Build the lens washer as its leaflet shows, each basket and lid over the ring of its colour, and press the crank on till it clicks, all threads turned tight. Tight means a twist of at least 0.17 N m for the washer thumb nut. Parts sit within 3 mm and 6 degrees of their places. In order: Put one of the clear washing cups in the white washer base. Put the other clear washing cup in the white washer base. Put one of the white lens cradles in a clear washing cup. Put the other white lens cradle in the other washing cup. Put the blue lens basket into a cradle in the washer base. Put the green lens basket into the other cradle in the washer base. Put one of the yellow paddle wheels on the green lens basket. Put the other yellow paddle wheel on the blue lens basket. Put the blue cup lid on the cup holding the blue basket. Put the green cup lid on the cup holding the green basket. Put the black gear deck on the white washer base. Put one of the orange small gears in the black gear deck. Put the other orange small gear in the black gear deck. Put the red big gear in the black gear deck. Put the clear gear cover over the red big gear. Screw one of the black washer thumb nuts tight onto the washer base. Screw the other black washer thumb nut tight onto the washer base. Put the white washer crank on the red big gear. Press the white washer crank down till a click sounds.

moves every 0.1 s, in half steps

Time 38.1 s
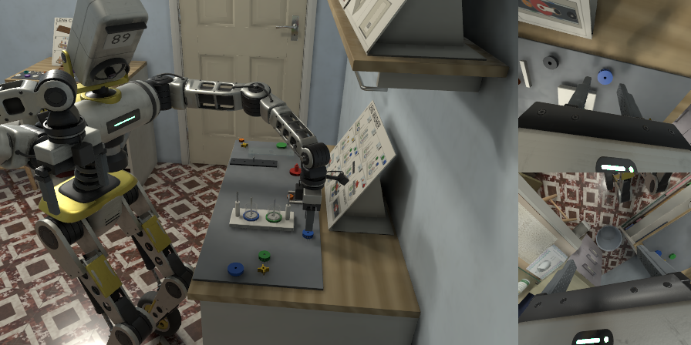C530 R415617429500600500549500587110e346578411 L539683498500600500491500400048e501611556

L500510500
hold
hold
L500510500
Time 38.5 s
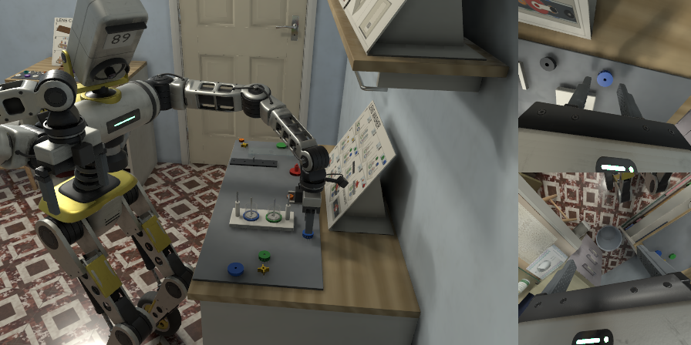C530 R415617429500600500549500587110e346578411 L539685498500600500491500400048e501612556

L500520500
L500524500
L500522500
L500518500
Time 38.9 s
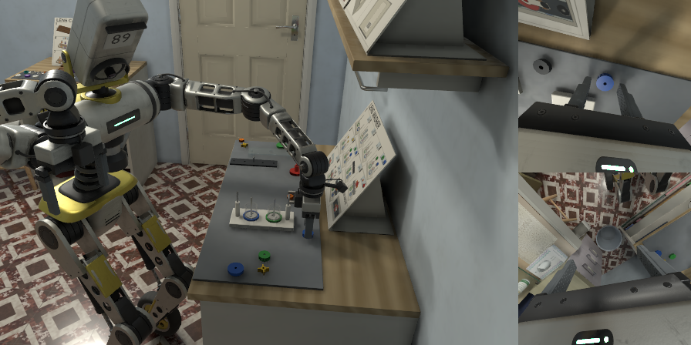C530 R415617429500600500549500587110e346578411 L539689498500600500491500400048e501615556

L500514500
L500508500
L500504500
hold
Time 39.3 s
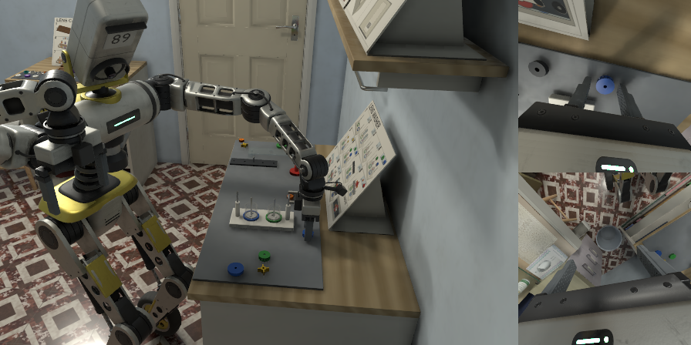C530 R415617429500600500549500587110e346578411 L539691498500600500491500400048e500616555

L501500499500500500474
hold
hold
hold
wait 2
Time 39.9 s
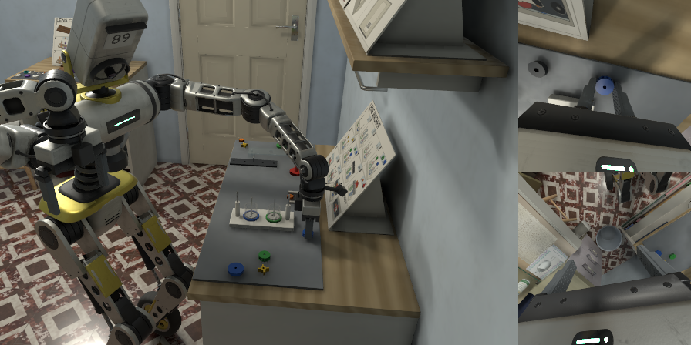C530 R415617429500600500549500587110e346578411 L539691498500600500491500400030e500616555

L500486500e501484499
L499466501
L497436500
L494412503
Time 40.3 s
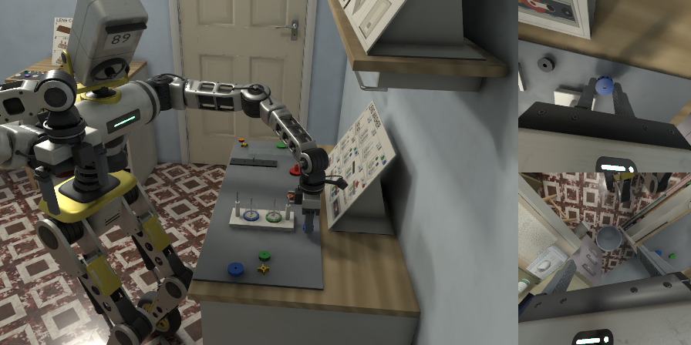C530 R415617429500600500549500587110e346578411 L539684498500600500491500400030e501610556

L486398506
L476398510
L462420516
L444450521
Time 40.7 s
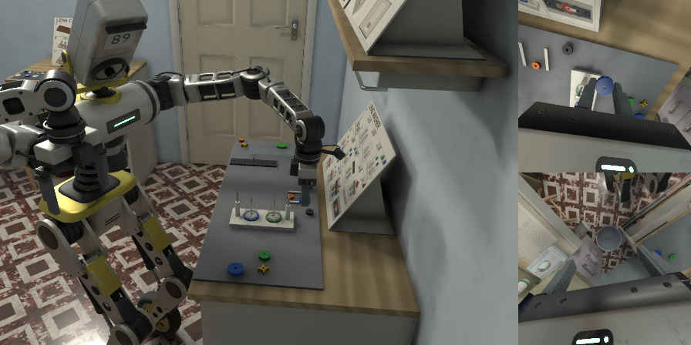C530 R415617429500600500549500587110e346578411 L534663500501600500491500400030e500599564

L421484530
L405508539
L399518542
L400518540e491490553
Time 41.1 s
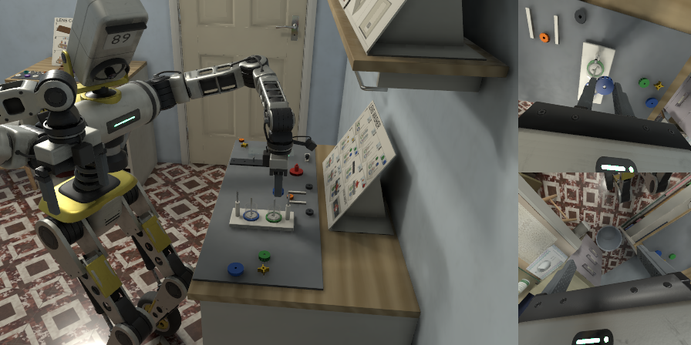C530 R415617429500600500549500587110e346578411 L514662508501600500491500400030e499596578

L413520533
L431520526
L458522518
L480520509
